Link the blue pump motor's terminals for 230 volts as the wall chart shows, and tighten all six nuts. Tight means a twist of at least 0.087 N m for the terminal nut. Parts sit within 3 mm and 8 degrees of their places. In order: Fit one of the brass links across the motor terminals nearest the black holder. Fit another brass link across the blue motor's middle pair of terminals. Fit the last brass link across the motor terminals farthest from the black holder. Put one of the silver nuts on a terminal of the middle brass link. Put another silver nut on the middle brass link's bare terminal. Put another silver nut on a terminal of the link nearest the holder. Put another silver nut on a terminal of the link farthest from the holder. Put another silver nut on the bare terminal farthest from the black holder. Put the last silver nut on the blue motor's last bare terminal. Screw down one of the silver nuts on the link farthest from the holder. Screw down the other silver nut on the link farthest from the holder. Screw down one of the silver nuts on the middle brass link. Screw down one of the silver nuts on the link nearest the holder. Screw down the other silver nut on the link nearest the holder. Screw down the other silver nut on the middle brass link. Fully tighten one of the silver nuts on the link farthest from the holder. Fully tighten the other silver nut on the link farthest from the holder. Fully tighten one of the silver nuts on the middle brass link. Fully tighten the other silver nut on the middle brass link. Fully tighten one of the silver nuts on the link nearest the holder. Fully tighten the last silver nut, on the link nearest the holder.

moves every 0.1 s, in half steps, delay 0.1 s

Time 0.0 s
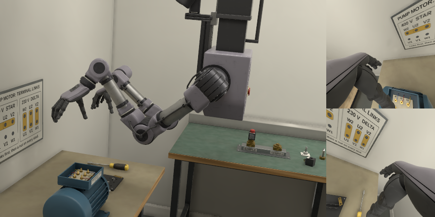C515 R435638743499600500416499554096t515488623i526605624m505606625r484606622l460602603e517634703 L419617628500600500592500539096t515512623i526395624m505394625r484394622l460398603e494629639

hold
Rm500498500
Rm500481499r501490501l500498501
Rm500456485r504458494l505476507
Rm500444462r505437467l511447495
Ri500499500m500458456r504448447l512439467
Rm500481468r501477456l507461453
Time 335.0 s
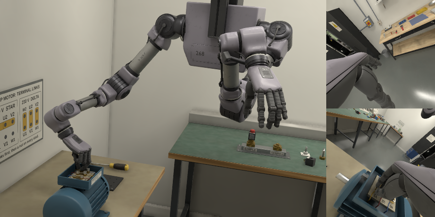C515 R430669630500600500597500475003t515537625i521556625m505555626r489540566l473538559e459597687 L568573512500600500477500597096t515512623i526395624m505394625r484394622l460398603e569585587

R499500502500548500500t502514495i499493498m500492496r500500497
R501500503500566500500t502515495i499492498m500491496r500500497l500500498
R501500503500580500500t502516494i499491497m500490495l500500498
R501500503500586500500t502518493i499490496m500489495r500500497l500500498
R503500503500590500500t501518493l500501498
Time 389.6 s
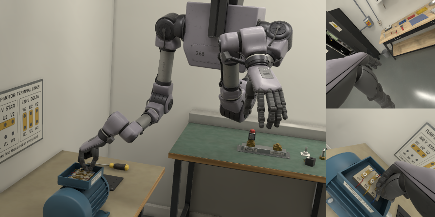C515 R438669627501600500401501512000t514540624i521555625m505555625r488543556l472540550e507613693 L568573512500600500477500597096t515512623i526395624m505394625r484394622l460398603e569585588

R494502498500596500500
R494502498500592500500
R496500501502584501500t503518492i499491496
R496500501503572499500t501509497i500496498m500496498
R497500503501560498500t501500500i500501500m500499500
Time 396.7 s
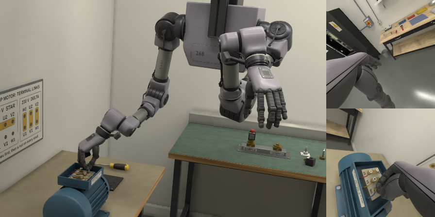C515 R438668628500600500406500466000t515545622i521553624m505549623r488543556l472540551e502609708 L567573512500600500477500597096t515512623i526395624m505394625r484394622l460398603e569585588

R500506494500600500500
R500506494500596500500
R499506496500596500500
R498506495500594500500
R498506495502592501500
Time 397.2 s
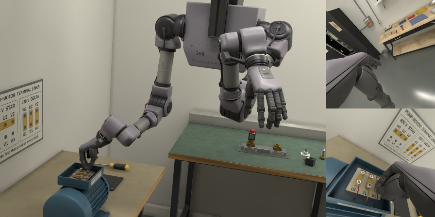C515 R438668628500600499416501554000t515545622i521552624m505549623r488543556l472540551e506613684 L568573512500600500477500597096t515512623i526395624m505394625r484394622l460398603e569585588

R497506497502582501500t502510496m500497498
R496506499500568500500t501503499i500499499m500502500r500498503l500499502
R496506499500552500500t500493502i500505501m500508502r500497507l501497506
R496506499500534500500t500488502i501508501m500511502r500499506l500499505
R496504501500522500500t500486503i501508501m500512502r500499506l500499505
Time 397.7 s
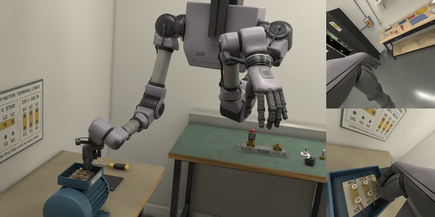C515 R438668628500600500464500593000t515544622i521556625m505552623r489541561l473538555e497612669 L568573512500600500477500597096t515512623i526395624m505394625r484394622l460398603e569585588

Rt501485504m500511503r500500505l500499504
Rt501488503i500502501m500503501l500499503
Rt500498500m500499500
Rt500502499i500499500
R501498498500498500500t500504499
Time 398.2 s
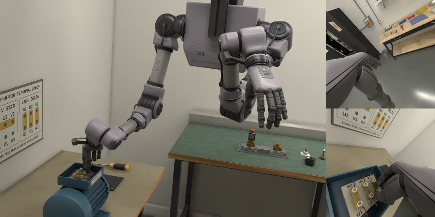C515 R437669628500600500470500595018t515529625i522562626m505562625r489541566l473538560e495611667 L567573512500600500477500597096t515512623i526395624m505394625r484394622l460398603e569585587

R503492499500492500500
R502488501500484500500
R502488501500474500500
R501490498500466500500
R499494491500462500500
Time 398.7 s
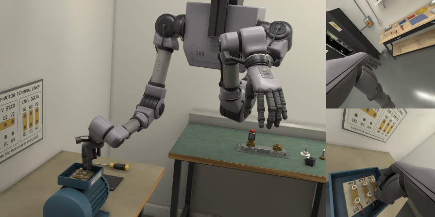C515 R438666627500600500455500590014t515532624i522561625m505561625r489541566l473538560e497612669 L567573512500600500477500597096t515512623i526395624m505394625r484394622l460398603e569585587

R496498482500462500500
R494498475500460500500
R495500473500462500500
R496500477500462500500
R496500482500456500500
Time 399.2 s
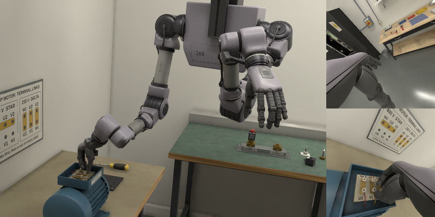C515 R436666622500600500427500568014t515532624i522561625m505561625r489541566l473538560e501613672 L568573512500600500477500597096t515512623i526395624m505394625r484394622l460398603e569585587

R500500494499444502500
R502502501497430501500
R503502503498416499500
R501500503500404500500
R501500504500402500500
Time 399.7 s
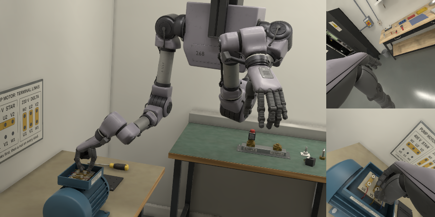C515 R436666621500600501401500511014t515532624i522561625m505561625r489541566l473538560e506613684 L568573512500600500477500597096t515512623i526395624m505394625r484394622l460398603e569585587

R499500504498400499500
R499498504498400499500
R499498502498402499500
R499500502498402499500
R497500501499402497500
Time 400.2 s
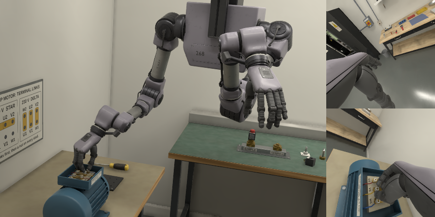C515 R436666621499600501432500427014t515532624i522561625m505561625r489541567l473538560e496608707 L568573512500600500477500597096t515512623i526395624m505394625r484394622l460398603e569585587

R497500501499400497500
R496498501499398497500
R496498501499400497500
R496498501499400496500
R498498499499400496500
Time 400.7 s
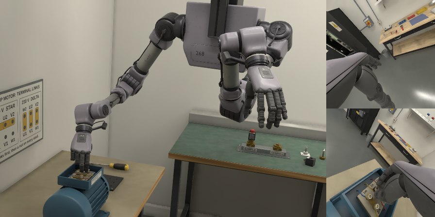C515 R436666622498600501519501402014t515532624i522561625m505561625r489541567l473538560e471597713 L567573512500600500477500597096t515512623i526395624m505394625r484394622l460398603e569585587

R499496497499402497500
R499496497501400498500
R501498498501404496500
R503498497501412496500
R503500499503428499500
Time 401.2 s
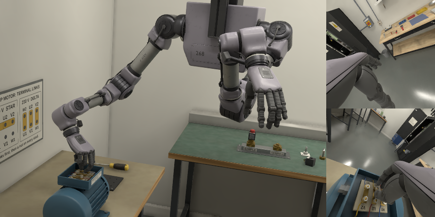C515 R435666621499600499588500453014t515532624i522561625m505561625r489541567l473538560e461598693 L567573512500600500477500597096t515512623i526395624m505394625r484394622l460398603e569585588

R502504501503444499500
R502506501503460499500
R502508501503474499500
R500508500503484499500t500502500i500497500m500497500
R500506500502492501500t500504500i500495500m500495500
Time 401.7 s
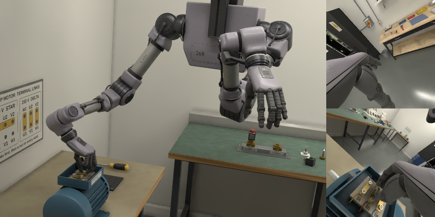C515 R436668621500600499600500492014t515533624i522561625m505561625r489541567l473538560e463600677 L567573512500600500477500597096t515512623i526395624m505394625r484394622l460398603e569585588

R500504500502496501500i500495500m500495500
Rt499504500i499494500m500495500
R500500500500502500500t499504500i500500499m500499500
Rt500502499i500498499m500499499r500500499
R500500500500504500500t501509496i500495497m500496497r500500498l500500498
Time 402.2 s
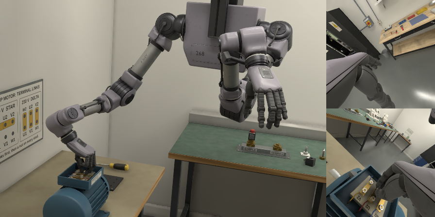C515 R436668621500600500600500494005t515537625i521556625m505556626r489541566l473538560e464600675 L568573512500600500477500597096t515512623i526395624m505394625r484394622l460398603e569585587

R500500500500512500500t502513495i499492497m500493496r500500497
R499500502500524500500t502512496m500494497r500500497l500500497
R499498502500538500500r500500497
R499498502500556500500t502512496r500500497l500500498
R499500502500572500500t502514495i499493498m500494497r500500497l500500498
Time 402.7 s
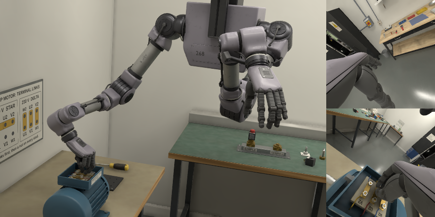C515 R436668621500600500596500472002t515538623i521555625m505555624r489541562l473538557e463600680 L568573512500600500477500597096t515512623i526395624m505394625r484394622l460398603e569585587

R501500503500586500500t502516494i499491497m500492497r500500497l500500498
R501500503498594499500r500501497l500500498
R503500503497594501500t502516494i499490496m500491496l500501498
R504500501499596502500i499489496r500501497l500501498
R504500501500596500500
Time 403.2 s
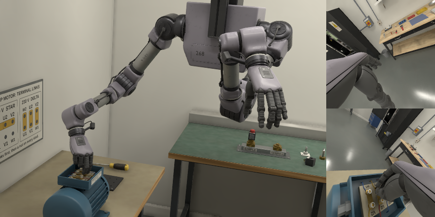C515 R436668621500600501545501411000t516540623i521555625m505555625r488542558l473538553e464597704 L567573512500600500477500597096t515512623i526395624m505394625r484394622l460398603e569585587

R504500499498598499500m500491495r500501498l500501498
R503500499499596502500
R503500499499596502500
R503500497500598500500
R503500497500598500500
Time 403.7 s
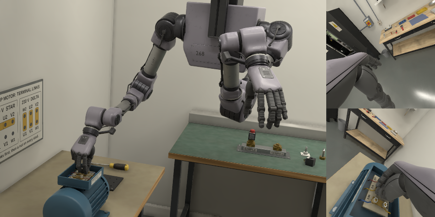C515 R437668621501600500458500409000t516540623i521555625m505555625r488543556l472539551e483603713 L568573512500600500477500597096t515512623i526395624m505394625r484394622l460398603e569585587

R501500496499598502500
R501500496501596503500
R499500496502598501500
R499500496500596500500
R499500496499598502500
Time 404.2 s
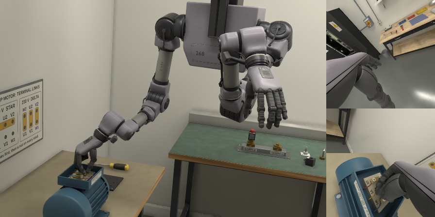C515 R436668620501600500403501477000t516539624i521555625m505554624r488543556l472539551e503612698 L568573512500600500477500597096t515512623i526395624m505394625r484394622l460398603e569585588

R499500497502596501500
R497500497502596501500
R497500497502596501500
R497498497500594500500
R496498499500590500500
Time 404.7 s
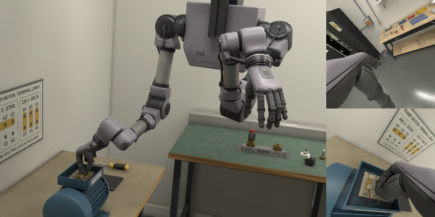C515 R436669620500600500421500561000t516539624i521555625m505554624r488543556l472539551e503613674 L568573512500600500477500597096t515512623i526395624m505394625r484394622l460398603e569585588

R496498499502582501500t501510496i499494498m500495498l500501500
R497498501502568501500t500502500i500499500m500499500l500501500
R497498501500552500500t500499500i500501500m500501500l500499500
R497498501501536498500l500499500
R500498500501520498500t500500499i500501499m500501499
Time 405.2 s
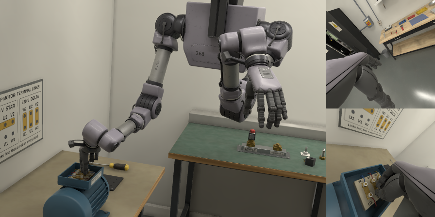C515 R436668620500600499472500596004t515537624i521556625m505556625r488543556l472539551e493609660 L567573512500600500477500597096t515512623i526395624m505394625r484394622l460398603e569585588

R500500500i500501500
R499500502500502500500t501498500i500504500m500503500
Rt501497500m500503500
Rm500503500
Rt500499500r500500501l500500501
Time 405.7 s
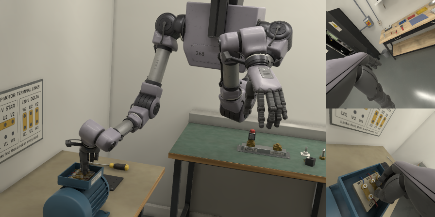C515 R435668621500600500478500597010t516534624i522559625m505559624r488543556l472539551e492608658 L567573512500600500477500597096t515512623i526395624m505394625r484394622l460398603e569585587

Rt499500500i500501500r500499505l500499504
Rm500501501r500497506l500499505
Rr500497507l500499505
Rt500499501r500499505l500499504
R501498498500498500500r500500504l500500503
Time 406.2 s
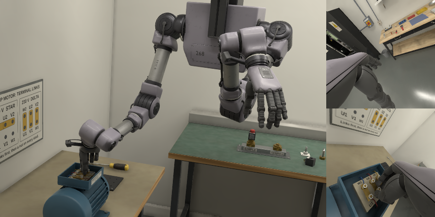C515 R435668621500600500478500597012t515534624i522561625m505561625r489540563l473538557e492608658 L568573512500600500477500597096t515512623i526395624m505394625r484394622l460398603e569585587

R501494498500494500500l500500502
R503490499500486500500
R502490501500474500500
R502492501500460500500
R503496499500442500500
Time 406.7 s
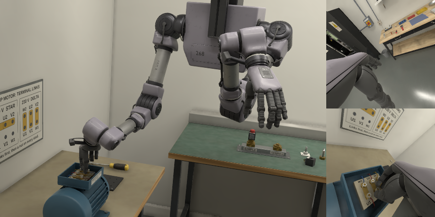C515 R436666620500600500463500593013t515532625i522561625m505561625r489540566l473538559e494609660 L567573512500600500477500597096t515512623i526395624m505394625r484394622l460398603e569585587

R504498499500426500500
R504500501500408500500
R503500503499396502500
R503500503499392502500
R501500503500392500500
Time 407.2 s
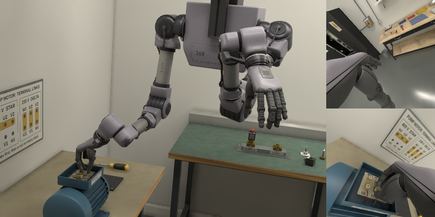C515 R437666620500600500407500538013t515532625i522561625m505561625r489540566l473538559e504613677 L568573512500600500477500597096t515512623i526395624m505394625r484394622l460398603e569585587

R499500504498390499500
R499500504496392499500
R499500504498392499500
R497500501498390499500
R497498501496390499500
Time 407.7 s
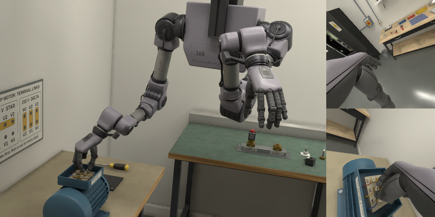C515 R437666621500600502419501441013t515532625i522561625m505561625r489540566l473538559e500610703 L568573512500600500477500597096t515512623i526395624m505394625r484394622l460398603e569585587

R497498501496390499500
R496500501499390497500
R496500501499390497500
R496498501499390497500
R496498499499390496500
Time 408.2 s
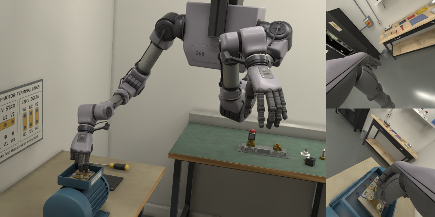C515 R436666622499600501509501400013t515532625i522561625m505561625r489540566l473538559e474598714 L567573512500600500477500597096t515512623i526395624m505394625r484394622l460398603e569585587

R497496497499390496500
R499494496499394497500
R501498496501406496500
R501500498501422496500
R501502498501442498500
